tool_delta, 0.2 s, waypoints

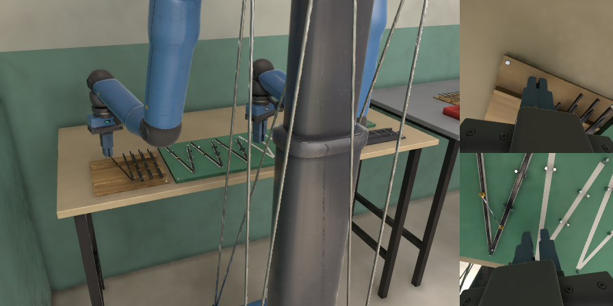R 98 503 1175, 0 100 0, 67 0 74, 13. L -386 521 1108, -4 100 -2, 82 5 57, 3. Base. Camera 547, 0 43 90, 100 0 0

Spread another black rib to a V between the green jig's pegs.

R477532500500500510500 L498519487501500502497 B500500500
